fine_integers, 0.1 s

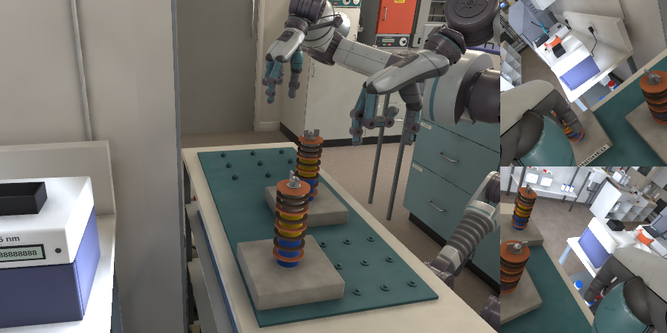R 595 -428 262, 1 1 -100, 99 14 1, 45, tips 21 13 154, 21 103 155, 9 54 93. L 676 -63 260, 0 0 -100, -85 53 0, 54, tips 22 -7 153, 21 -108 155, 9 -54 93. Camera 1363 349 506, -60 -70 -39, -77 64 3
59458,-42813,26168,20630,23677,255,4548,2094,1290,15360,2113,10335,15504,864,5423,9317,67636,-6347,26040,-15156,27477,39,5354,2163,-744,15328,2141,-10829,15487,876,-5448,9284

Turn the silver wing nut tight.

59241,-43435,26219,20669,23615,12,4566,2098,1280,15359,2107,10354,15504,865,5424,9329,67672,-6236,26030,-15161,27480,54,5345,2142,-751,15332,2147,-10824,15491,877,-5449,9295
